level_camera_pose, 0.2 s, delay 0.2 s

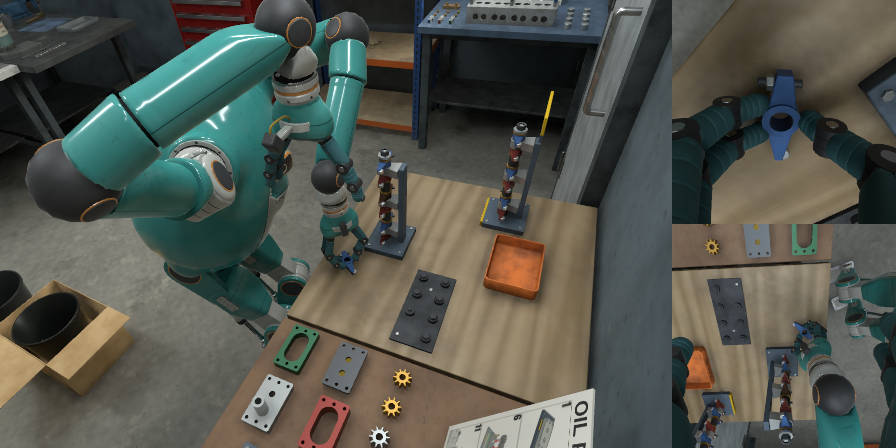R -74 397 528, 1 100 0, -90 1 43, 126, tips 0 -75 146, 12 74 147, -12 74 147. L -47 761 700, 10 99 -9, 94 -6 34, 19, tips 0 18 145, 12 -18 146, -12 -18 146. Base. Camera 780, -7 68 73, 100 10 0
R481599382501600500410501543126t500500500i500500500m500500500 L488690425510599491594494534019t500500500i500500500m500500500 B500500500

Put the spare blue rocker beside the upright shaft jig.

L488690425510599491594494534029t500505500i500495500m500495500
